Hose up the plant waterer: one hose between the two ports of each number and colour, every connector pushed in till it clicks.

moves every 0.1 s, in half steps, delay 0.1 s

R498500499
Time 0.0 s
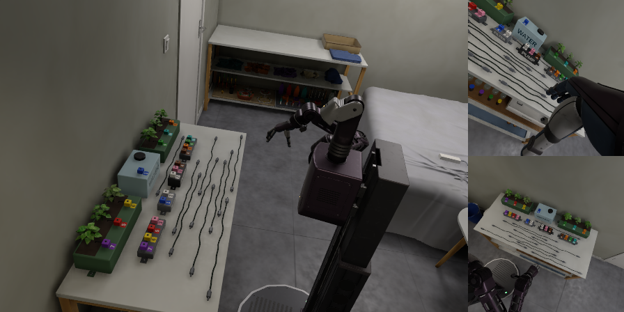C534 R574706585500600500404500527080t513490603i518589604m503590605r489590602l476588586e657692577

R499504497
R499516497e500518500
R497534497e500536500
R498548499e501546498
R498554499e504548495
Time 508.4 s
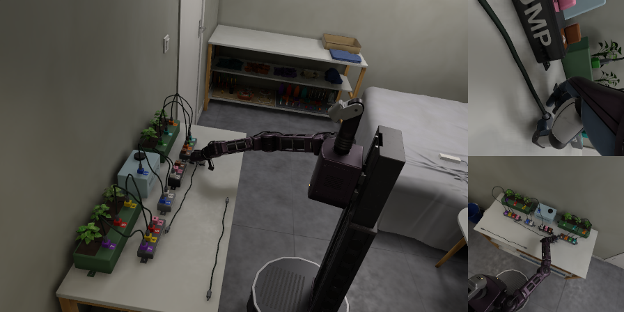C534 R482769612506587550401501511014t514521591i514558591m506536562r492534555l482533550e568720605

Rt501505500i501495500
hold
hold
Ri500495501
hold
Rt500497500i500495500
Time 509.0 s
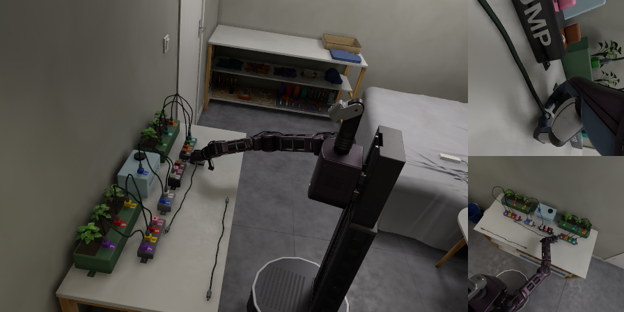C534 R482769612506587550401500511006t514526591i515552592m506536562r492534555l482533550e568720605

Rt500496500i501495500
Ri501495500
Ri501495500
Ri500496500
Rt500503499i500498499
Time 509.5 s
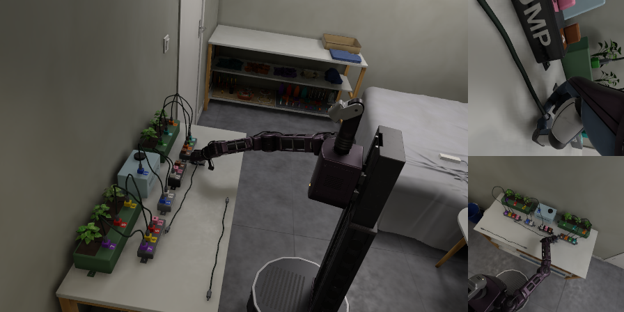C534 R482769613506587550401500511006t514522591i516545591m506536562r492534555l482533550e568720605

Rt501510496i501494496m500500498r500500498l500500498
Rt501516494i502489493m500500497
Ri502490494r500500498l501500498
R503490497t501508497i501493497m500500497r500500498l501501498e501490509
R505480498t501506498i501494497m500500497r500500498
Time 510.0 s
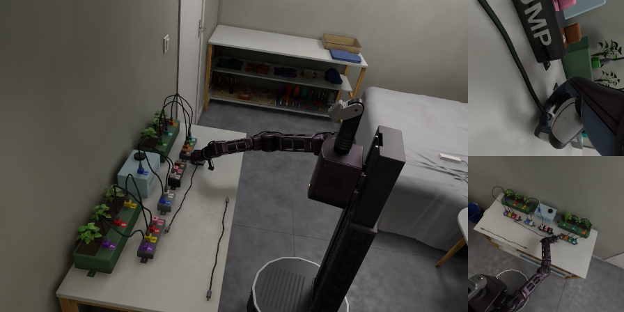C534 R482769612506587550401501511000t514528589i516543590m506536559r492534553l482533548e568720605

R518470503502504501500r500500498l500500498
R538470513500510500500t501507498i500493497m500500497r500500498l500500498
R560476523500518500500t501507497r500500498
R576484531500524500500t501509496i500491495m500500497r500500498l500500498
R581490535500528500500t501511495i502490493r500500498e540480558
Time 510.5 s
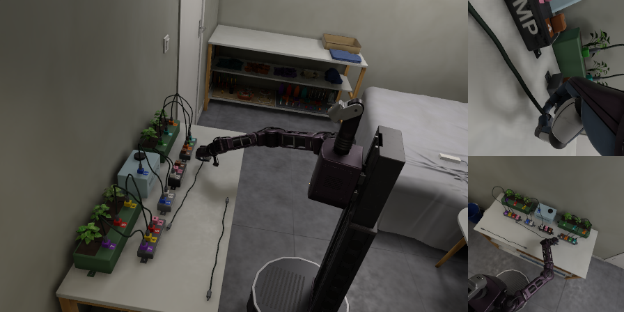C534 R491763616510587549402500519000t514527591i516543592m506537555r492534550l482533545e572718613

R584492539500528500500t502513494i503488492m500501498r500501498l500501498e532442562
R582494549501526498500t502515493i502487491e532418562
R578496558501522498500t502516492i503486490e537426555
R568498567499516497500t502516491i503486489r499501499l500501499e541436548
R559498574498512499500t502516491e545452543
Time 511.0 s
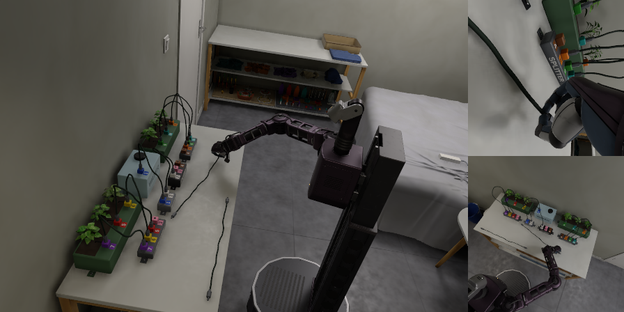C534 R511762628519586547408500539000t514528590i516542591m506538553r492535548l482534543e581706628

R548498581e549476538
R540498584500500500500t501512494i502489492r500501499e555490536
R533500586t501508497i501492496e553494534
R530502589501494498500e553496529
R527500590500492500500i501492495e548498525
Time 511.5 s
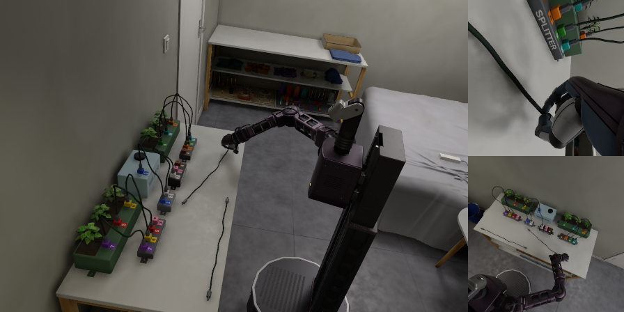C534 R522762647521587545409500542000t514528591i517542592m506538553r491536547l482535542e594699638

R527498592502492501500t501509496
R527502590502492501500t501511495i501490493
R526500589500492500500t501510495i501491494
R525506585500494500500t502511495i502490493
R523518580500494500500t502513494i502488492
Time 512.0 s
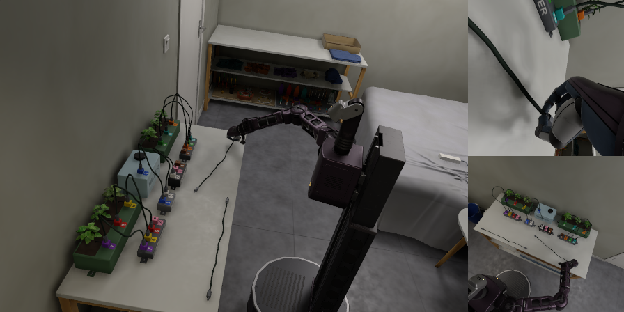C534 R528763671518587547406501535000t514528591i516542592m506538553r491536547l482535542e605699643

R519524563t502514493i503487491
R511524539t502516491i503486489
R505516515t502515492i503487490
Rt501510495i502491494
R501500498502500501500t501509496i501492495
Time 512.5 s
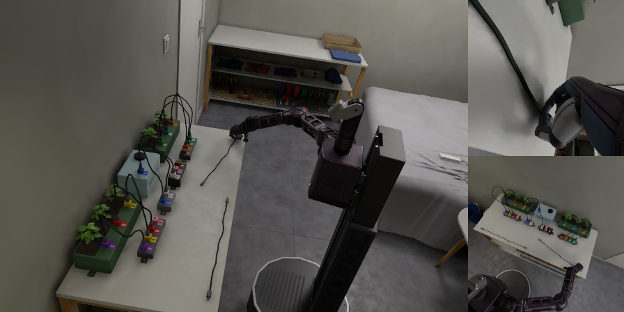C534 R532769684517587547406501533000t514528591i516542592m506538553r491536547l482535542e607702643

hold
hold
hold
Rt501509496
Rt501505497i500496496m500500502r500500501l500500501
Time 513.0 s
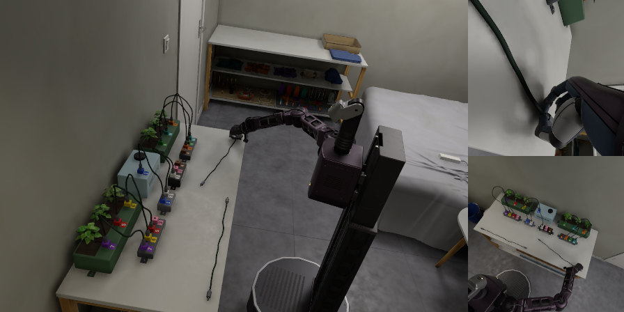C534 R532769684517586548405500533000t514528591i518542592m506538553r491536547l482535542e607702643

Rt500498500i498506499m500499506r500498505l501498504
Rt500494501i497514500r500497506l501497505
Rt500493501i497515500m499500505r500498507l501498506
Rt500494500i497512500m499500505
Rt500498499i499505500
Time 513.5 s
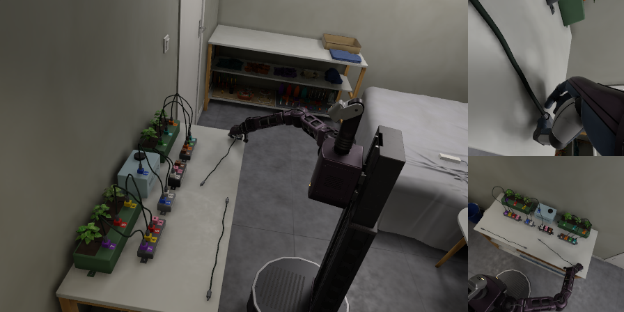C534 R532769684517586548405500533011t514522592i515556592m505537559r492534553l482532548e607702643

Ri499501500l500500501
R501494498499500502500r500500501l500500501
R501472498495502502500e505482504
R501446498490506505500e512472507
R501414498485510505500e516462508
R501398492480512507500e520456510
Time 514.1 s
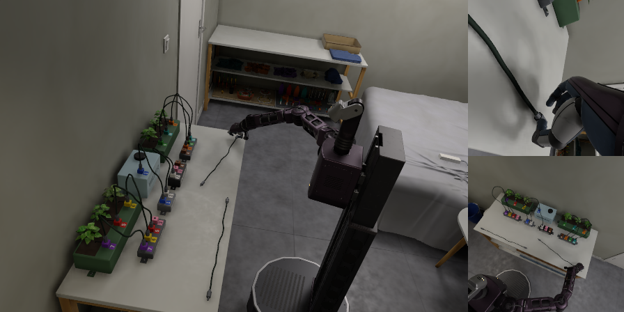C534 R532764684516588544406500534014t514521591i514558592m505536562r492534556l482532550e608699644

R493402469479512509500
R482420442479512509500
R470454418479512509500
R463482402479512509500
R461498395479512509500
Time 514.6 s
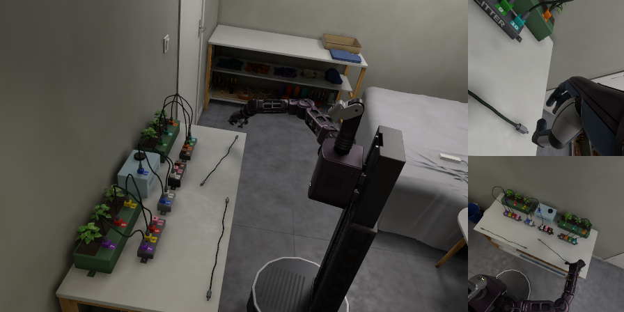C534 R529744676513595528410500543014t514521591i514558592m505536562r492534556l482532550e610691645

R464500394481512510500e469498490
R465500392480512512500e470494488
R464498394480512512500
R462500393480512512500
R462498393480512512500
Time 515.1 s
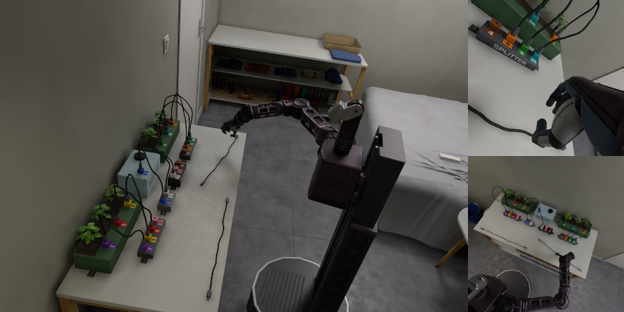C534 R519744649506599510415500552014t514521591i514558592m505536562r492534556l482532550e602690642

R463500391480512514500
R464500394482512514500
R464500394482512514500e454508476
R464500394482512514500e452502469
R462498393482512514500
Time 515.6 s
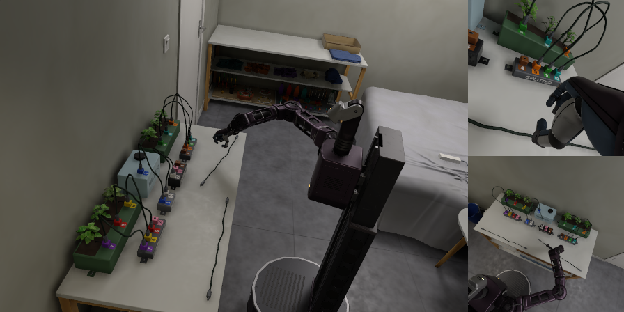C534 R508744620494599492422500562014t514521591i514558592m505536562r492534556l482532550e591692637

R464500394483512515500
R464498394483512517500
R465500396485512518500
R472500412486510514500e459514461
R480500436490506509500e469504469
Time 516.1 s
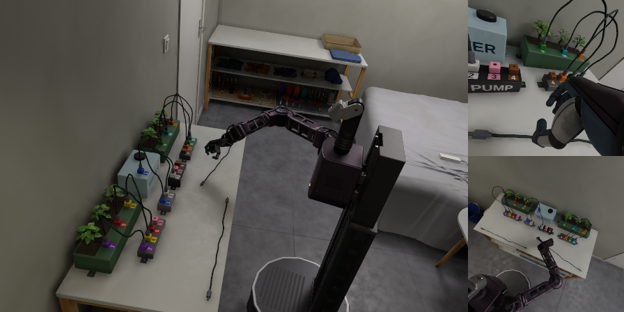C534 R498744593479595479429500570013t514521591i514558592m505536562r492534556l482532550e578696627

R490498466e485504483
Re494506493
R501498498
hold
hold
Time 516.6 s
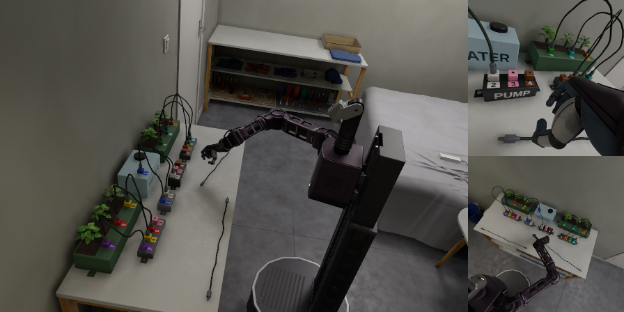C534 R495744584474593475431500572013t514521591i514558592m505536562r492534556l482532550e574697623

B500501502
B500500510
B499500522
B499499535
B498498545
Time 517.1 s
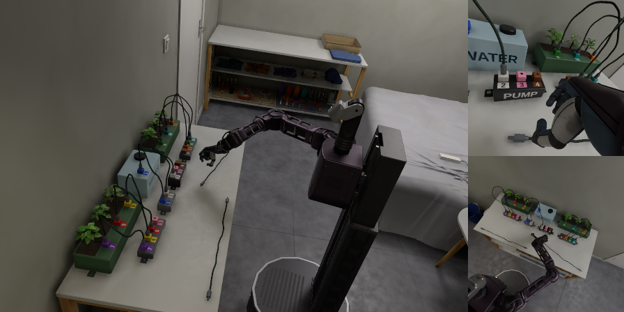C534 R493744580475593474429500570013t514521591i514558592m505536562r492534556l482532550e571697621

B498497555
B498497564
B498498571
B498498575
B497497580
